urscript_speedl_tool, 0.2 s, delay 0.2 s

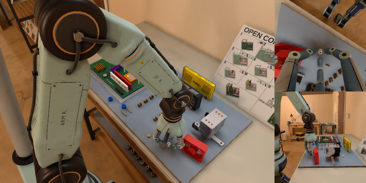R 90 687 417, 1 100 0, -63 0 78, 26, tips 0 -21 146, 18 10 146, -18 10 146. Base. Camera 726, -3 71 70, 100 4 0

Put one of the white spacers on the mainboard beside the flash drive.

speedl(in_tool([0.002, -0.002, 0.013, 0.00, 0.00, 0.00]), a=5)
rq_move(208)
set_thumb([0.000, 0.000, 0.000])
set_index([0.000, 0.000, 0.000])
set_middle([0.000, 0.000, 0.000])
set_base([0.000, 0.000, 0.00])
